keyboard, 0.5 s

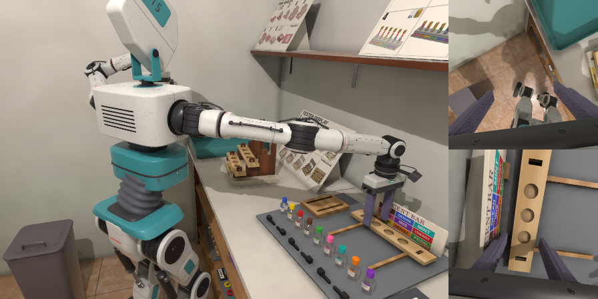R 504 560 789, 0 100 0, -93 0 -37, 68. L -328 292 1369, 0 100 0, 100 0 -8, 128. Base. Camera 1407, 0 36 93, 100 1 0

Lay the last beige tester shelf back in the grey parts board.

R> f15 x40
